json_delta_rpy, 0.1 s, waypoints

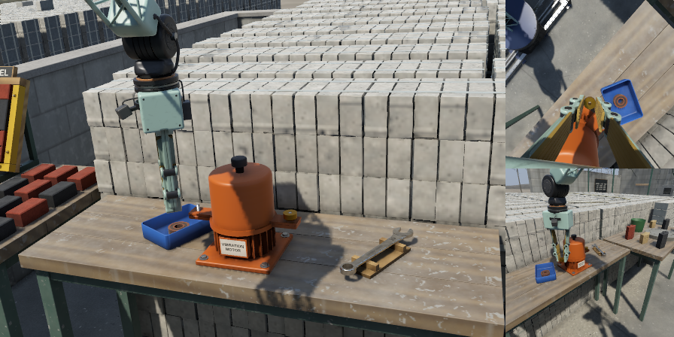R 954 76 945, 0 0 -100, 83 55 0, 28. Camera -12 -505 1402, 87 35 -34, 35 -93 -7

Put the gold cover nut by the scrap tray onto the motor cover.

{"arm": {"position": {"x": 38.5, "y": -16.9, "z": 30.0}, "rotation": {"roll": 0.0, "pitch": 0.0, "yaw": 9.0}, "grip": 0.00}}
